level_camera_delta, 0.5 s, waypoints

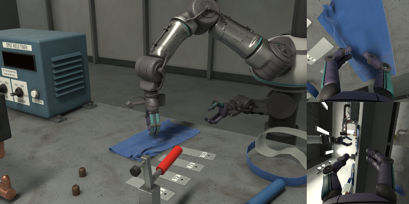R 184 406 1025, -83 0 -56, -10 98 15, 30, tips 0 -21 96, 8 20 97, -8 20 96. L -10 362 807, 0 100 1, -32 -1 95, 20, tips 0 16 95, 8 -16 96, -8 -16 96. Camera 1272, -1 33 94, 100 2 0

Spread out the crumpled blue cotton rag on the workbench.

R500499499501500500501t500500500i500500500m500500500 L535500610500595500504t500502501i500497500m500497500
